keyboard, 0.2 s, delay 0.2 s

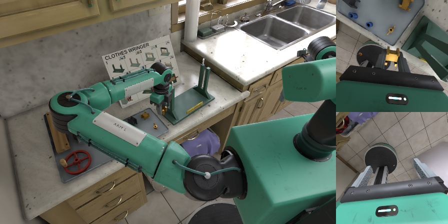R 516 577 625, 0 100 0, 98 0 20, 110. L -31 704 673, 0 100 0, 52 0 85, 29. Base. Camera 856, 0 73 68, 100 0 0

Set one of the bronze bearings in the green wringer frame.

L> d33 r24 w24 e2 x4
